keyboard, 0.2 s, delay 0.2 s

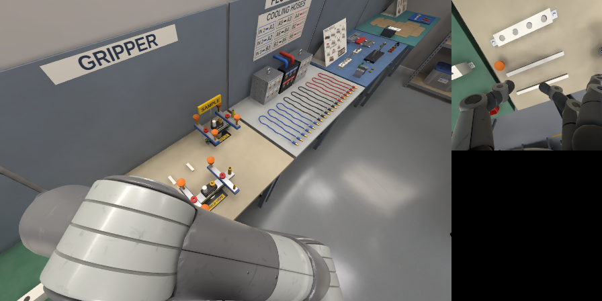R -390 697 134, 2 100 0, 95 -2 32, 49, tips 0 -37 176, 30 122 159, 0 35 178, -30 125 157. Base. Camera 1725, 0 80 59, 100 0 0

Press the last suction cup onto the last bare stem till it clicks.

> a30 f38 s10 e2
